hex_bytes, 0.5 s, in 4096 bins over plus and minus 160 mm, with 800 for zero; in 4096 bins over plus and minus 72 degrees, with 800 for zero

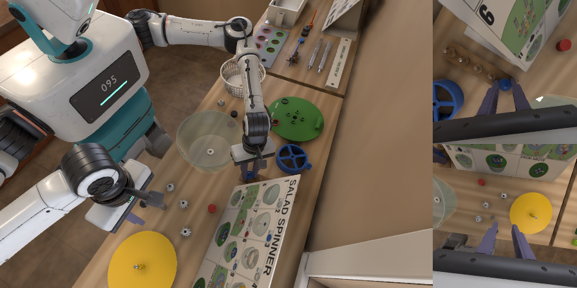R -185 542 127, 0 100 0, -44 0 -90, 36. L 109 716 297, 4 99 -13, -96 0 -27, 30. Base. Camera 745, -1 86 51, 100 1 0

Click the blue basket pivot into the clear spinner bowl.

800800800800800800B8483B801601800800800D75800800800
